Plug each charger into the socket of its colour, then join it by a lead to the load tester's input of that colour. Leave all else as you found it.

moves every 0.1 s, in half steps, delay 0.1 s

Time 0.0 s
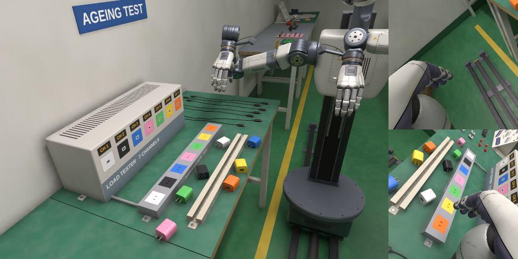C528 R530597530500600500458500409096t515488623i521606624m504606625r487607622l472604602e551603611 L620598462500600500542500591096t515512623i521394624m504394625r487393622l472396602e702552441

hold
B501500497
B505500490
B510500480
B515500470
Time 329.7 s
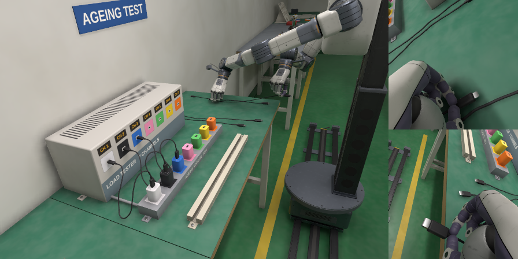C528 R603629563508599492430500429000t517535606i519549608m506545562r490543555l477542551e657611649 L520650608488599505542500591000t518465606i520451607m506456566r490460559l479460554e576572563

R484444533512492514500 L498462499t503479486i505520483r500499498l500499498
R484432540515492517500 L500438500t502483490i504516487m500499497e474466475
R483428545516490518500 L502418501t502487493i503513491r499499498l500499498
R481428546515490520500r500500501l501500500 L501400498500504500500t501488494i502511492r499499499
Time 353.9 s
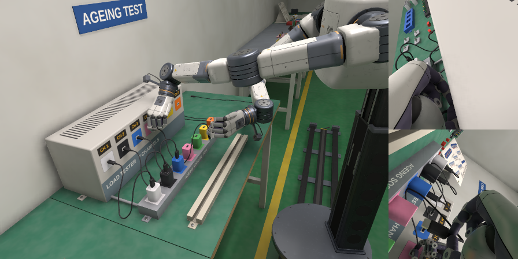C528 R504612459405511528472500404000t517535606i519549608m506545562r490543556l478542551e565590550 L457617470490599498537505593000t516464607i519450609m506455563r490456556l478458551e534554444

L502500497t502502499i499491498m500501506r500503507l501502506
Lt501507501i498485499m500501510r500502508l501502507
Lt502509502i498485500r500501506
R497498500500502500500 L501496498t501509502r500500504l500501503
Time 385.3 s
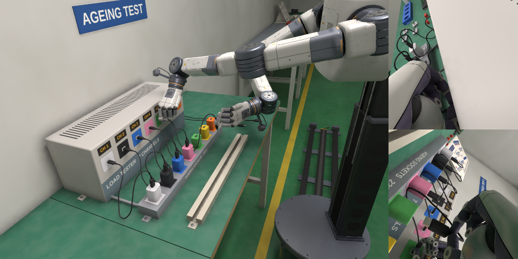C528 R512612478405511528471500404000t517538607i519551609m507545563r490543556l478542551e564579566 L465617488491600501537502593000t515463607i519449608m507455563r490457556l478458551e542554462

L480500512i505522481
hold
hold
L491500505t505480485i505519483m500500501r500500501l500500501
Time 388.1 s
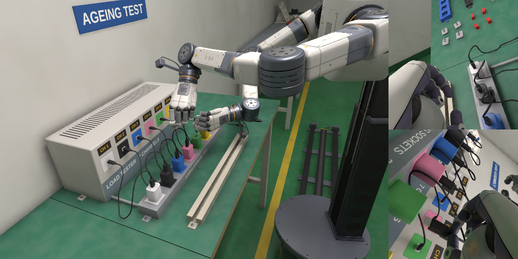C528 R492613477409507542458500409000t517538607i519551609m507545563r490543556l478542551e562578554 L481595437488599503521500598010t518471607i517435608m506456574r490460566l479461559e548544399

R498502496496496505500
R498506493493492509500
R499512494493492509500
R500516497495494506500
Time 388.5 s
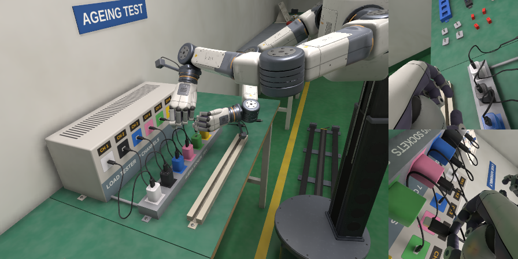C528 R492614476408506539461497408000t517538607i519551609m507545563r490543556l478542551e563579554 L481595437488599502521500598010t518471607i517435608m506456574r490460566l479461559e548544399

R500512497
R500506500499498502500
hold
R500500500
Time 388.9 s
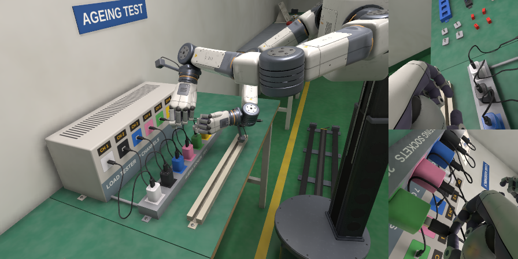C528 R492616476407504537463493407000t517538607i519551609m507545563r490543556l478542551e564580554 L481595437488599502521500598010t518471607i517435608m506456574r490460566l479461559e548544399

hold
hold
hold
R500504500
R500508500498502499500
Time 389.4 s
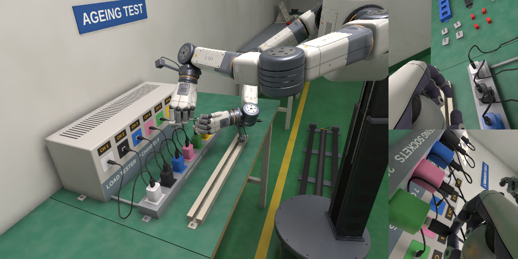C528 R492616476407504536463493407000t517538607i519551609m507545563r490543556l478542551e564580554 L481595437488599502521500598010t518471607i517435608m506456574r490460566l479461559e548544399

R500514500500502497500
R500516500499500494500
R502520501501500493500t502514492i503487490
R502524504499500492500t503516490i504485488
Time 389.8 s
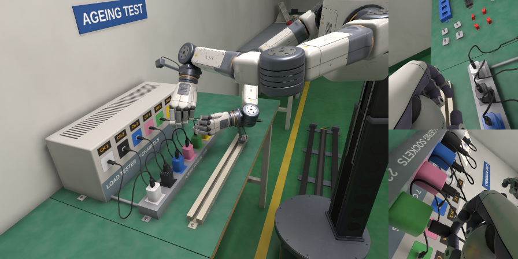C528 R492617476407506537463493407000t516538607i519552609m507545563r490543556l478542551e564581554 L481595437488599502521500598010t518471607i517435608m506456574r490460566l479461559e548544399

R502530504500500490500t504518488i504483486
R502534504500500490500t505520487i505481485
R499530504501500493500t505522485i505479483
R500526503t505523484i505479482
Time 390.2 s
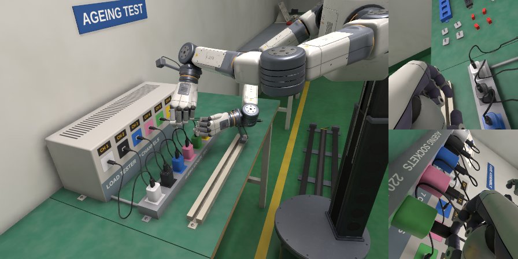C528 R492619476408510537462494407000t515538607i519552609m507545563r490543556l478542551e564581554 L482595437488599502521500598010t518471607i517435608m506456574r490460566l479461559e548544399

R500526503501500496500t506523484
hold
hold
R500510500t506520486i505481484m500500501r500500501
R500500500t504510493i502493492m500498503r500498503l501498502
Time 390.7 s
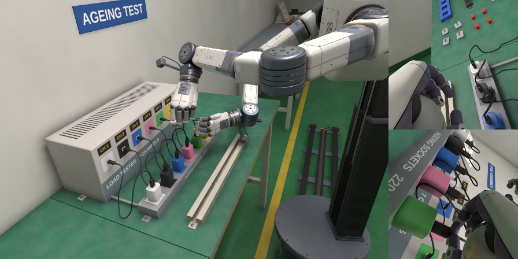C528 R492619476408511537463494407000t515538607i519552609m507545563r490543556l478542551e565581554 L482595437488599502521500598010t518471607i517435608m506456574r490460566l479461559e548544399

R498496499t503496499i500507498m500498509r500499505l501498505e493490502
Rt502491501i498513499m500499506r500498505l501498507 Le500494500
Rt502489502i498514500m500500504r500499504l500499506
R506498499i498509501m500501505r500500502
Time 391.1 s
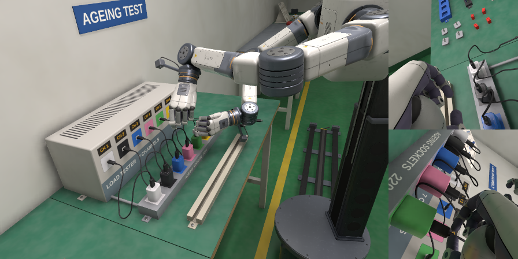C528 R492619476408512537463495407003t517533606i518560607m507543570r490541561l479539557e564580555 L481595437488599502521500598010t518471607i517435608m506456574r490460566l479461559e548544399

R526496490t500497500i499502501r500500502
R546492483500500497500t500500499i500499501r500500502l500500501
R562488480497498490500t500501499
R562488485496498479500r500500502
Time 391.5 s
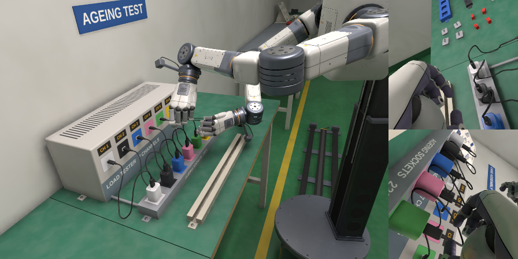C528 R498618474408513537463496407011t518528607i517565608m507544574r490541564l478539559e564581554 L481595437488599502521500598010t518471607i517435608m506456574r490460566l479461559e548544399

R549492495493496469500e495494526
R532498505490496464500e491488531
R523500510488496460500e492484537
R521500512489496459500e494482536
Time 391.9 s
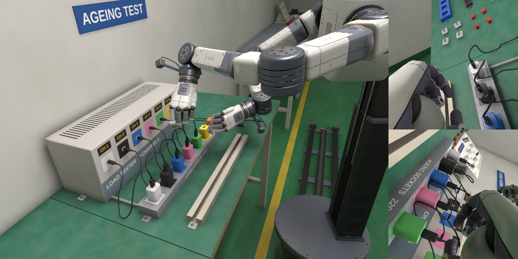C528 R507617473412533533465498407011t518529606i517565608m507544574r490541565l478539559e564580559 L481595437488599502521500598010t518471607i517435608m506456574r490460566l479461559e548544399

R523500510489494459500e494480533
R521502512488494460500
R520500510488494460500
R518500509489496459500
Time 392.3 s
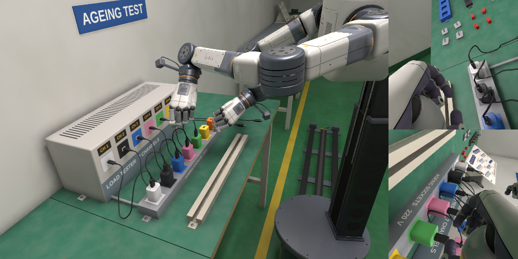C528 R512618475423558526468500405011t518529606i517565608m507544574r490541565l478539559e563577566 L481595437488599502521500598010t518471607i517435608m506456574r490460566l479461559e548544399

R518502509489496459500
R520502510491496460500
R519502512490494461500
R520502510488494460500
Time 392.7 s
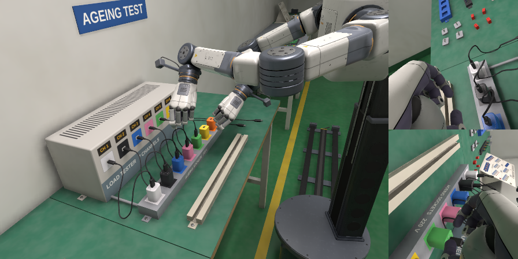C528 R516619476441579520471502404011t518529606i517565608m507544574r490541565l478539559e562573571 L481595437488599502521500598010t518471607i517435608m506456574r490460566l479461559e548544399

R519504512489496459500e494472523
R518504509489496459500
R517506511489494459500
R517504511489494459500
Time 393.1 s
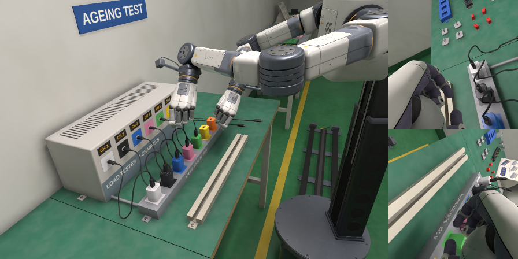C528 R521621478464593511475502403011t518529606i517565608m507544574r490541565l478539559e561568576 L481595437488599502521500598010t518471607i517435608m506456574r490460566l479461559e548544399

R519504512489494459500
R520506510489496459500
R517506511489496459500
R518506509490496461500
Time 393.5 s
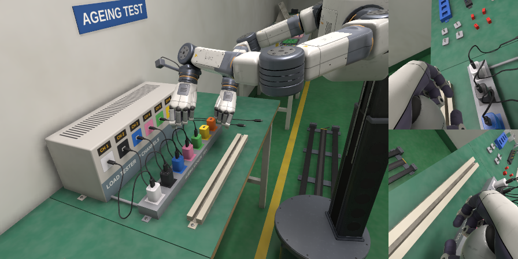C528 R525622480491600504480502402011t518529606i517565608m507544574r490541565l478539559e561566579 L481595437488599502521500598010t518471607i517435608m506456574r490460566l479461559e548544399

R515506507492496468500
R512504504493496477500
R508502503495498486500
R503500502498500493500
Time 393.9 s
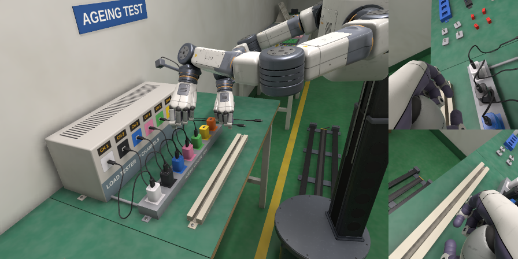C528 R529623481510599498482500402011t518529606i517565608m507544574r490541565l478539559e562568579 L481595437488599502521500598010t518471607i517435608m506456574r490460566l479461559e548544399

R500500500
hold
hold
hold
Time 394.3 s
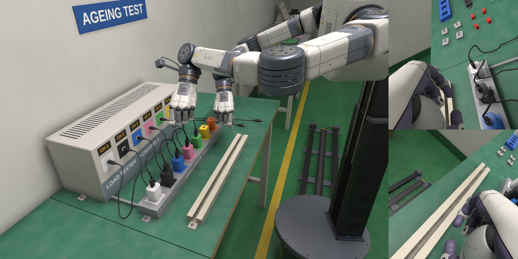C528 R529623481512599498482500402011t518529606i517565608m507544574r490541565l478539559e563569579 L481595437488599502521500598010t518471607i517435608m506456574r490460566l479461559e548544399

hold
R499502502
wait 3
B500499499
B498491489
L499500502 B493477472
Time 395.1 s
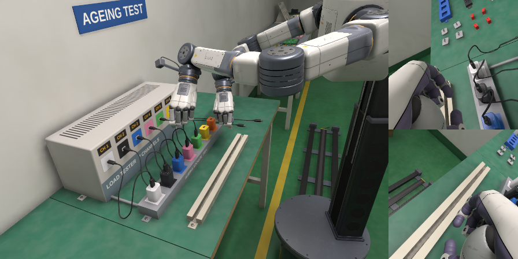C528 R529623482512599498482500402011t518529606i517565608m507544574r490541565l478539559e563569579 L481595438488599503521500598010t518471607i517435608m506456574r490460566l479461559e548544400

R501498508 B488462455
B486453445
B488452445
B492459454
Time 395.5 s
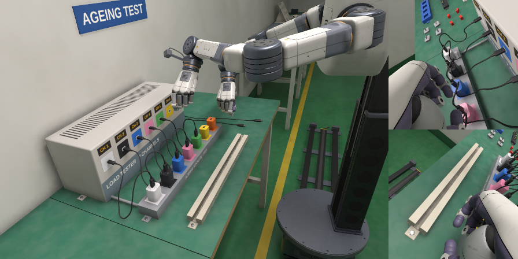C528 R536623514512599496469500405011t518529606i517565608m507544574r490541565l478539559e579569601 L482595477489599504535500594010t518471607i517435608m506456574r490460566l479461559e543544425

B496474470
hold
hold
hold
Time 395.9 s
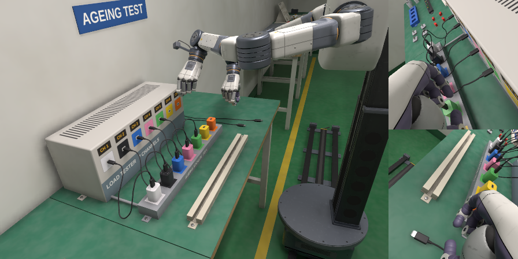C528 R541623532511599494461499408011t518529606i517565608m507544574r490541565l478539559e595569620 L484595499489599504541501591010t518471607i517435608m506456574r490460566l479461559e541544448

hold
hold
hold
hold
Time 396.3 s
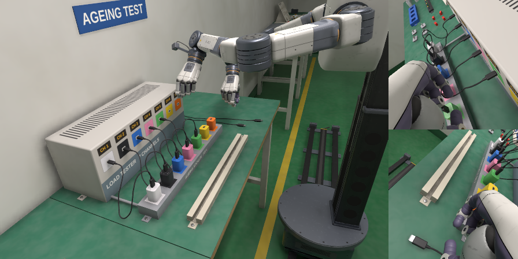C528 R540623531511599495462500408011t518529606i517565608m507544574r490541565l478539559e594569619 L484595498489599505541500591010t518471607i517435608m506456574r490460566l479461559e541544446

hold
hold
hold
hold
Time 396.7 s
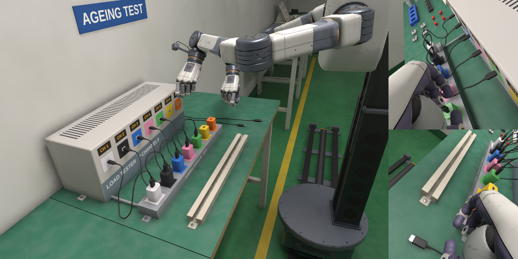C528 R540623531511599495462500408011t518529606i517565608m507544574r490541565l478539559e594569619 L484595497489599505541500591010t518471607i517435608m506456574r490460566l479461559e541544447

R502522501
R503544500
R504566498
R503570500
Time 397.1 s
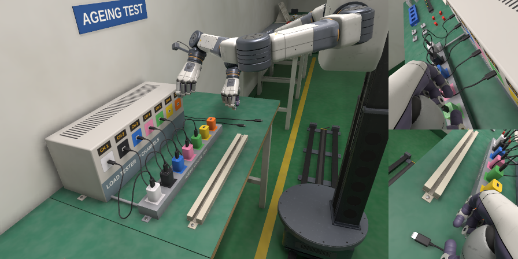C528 R540628531511599495462500408011t518529606i517565608m507544574r490541565l478539559e594571618 L484595497489599505541500591010t518471607i517435608m506456574r490460566l479461559e541544447

R503566500
R502552501
R503530500
hold
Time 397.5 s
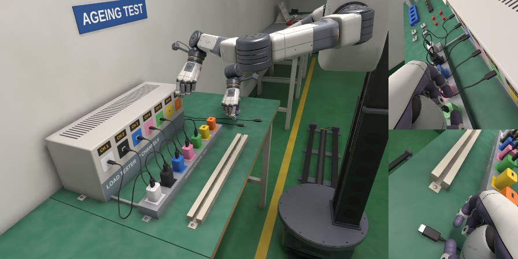C528 R541640531511599495462500408011t518529606i517565608m507544574r490541565l478539559e596577616 L484595498489599505541500591010t518471607i517435608m506456574r490460566l479461559e541544447

hold
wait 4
R498498499
hold
hold
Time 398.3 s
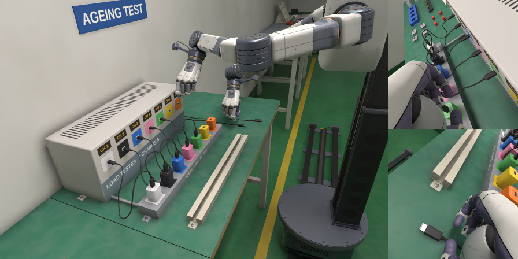C528 R541641531511599495462500408011t518529606i517565608m507544574r490541565l478539559e597578615 L484595498489599505541500591010t518471607i517435608m506456574r490460566l479461559e541544447

hold
R500518500
R500538500
R498548499
R498544499e501512486
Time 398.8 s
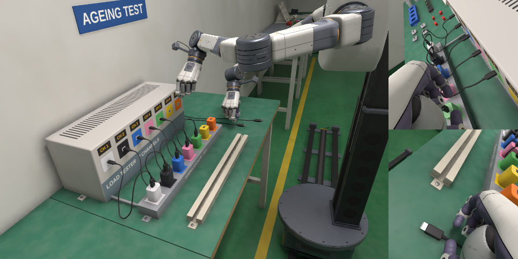C528 R541644531511599495462500408011t518529606i517565608m507544574r490541565l478539559e597579614 L484595498489599505541500591010t518471607i517435608m506456574r490460566l479461559e541544447

R497532500e499508489
R499522502
R501512498
hold
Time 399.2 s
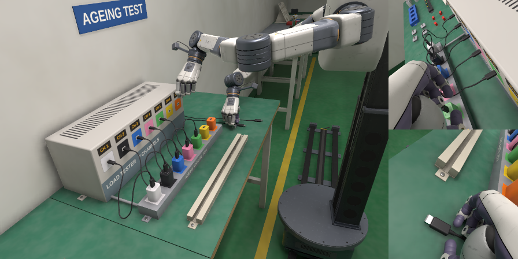C528 R540650530511599495462500408010t518529606i518565608m507544574r490541565l478539559e597581612 L484595498489599505541500591010t518471607i517435608m506456574r490460566l479461559e541544447

R502506501501500498500
Rt500501500
hold
Rt500505500i501495500
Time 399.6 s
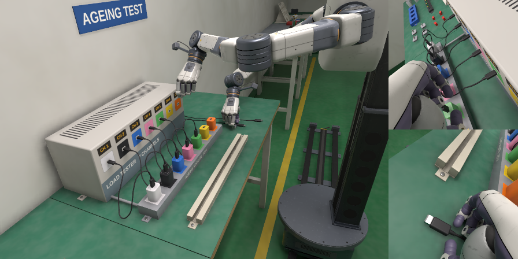C528 R540650530511599495462500408010t518529606i518564608m507544574r490541565l478539559e597581612 L484595498489599505541500591010t518471607i517435608m506456574r490460566l479461559e541544447

hold
hold
Ri500496500
Rt500502501i500496501
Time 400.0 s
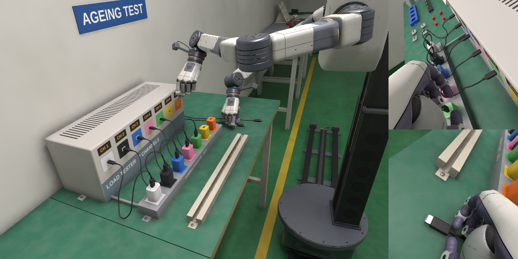C528 R540650531511599495462500408004t518533606i519560607m507544574r490541565l478539559e597581612 L484595498489599505541500591010t518471607i517435608m506456574r490460566l479461559e541544447

Rt500498501i500496501
Rt500497501i501496501
Ri501495500
hold
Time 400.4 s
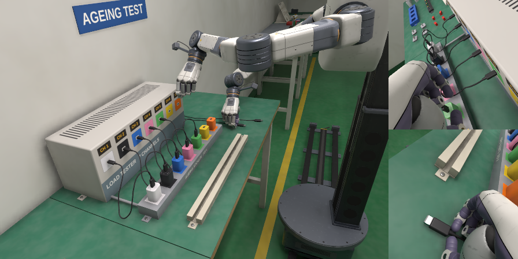C528 R540650530511599495462500408002t518533606i519556608m507544574r490541565l478539559e597581611 L484595497489599505541500591010t518471607i517435608m506456574r490460566l479461559e541544447

R503506502t500504498i500497498m500500499
Rt501514494i502490493m500500497r500500498l501501498
Rt502521489i503484488r500500497
Rt503521488i504483487m500500497l501501497
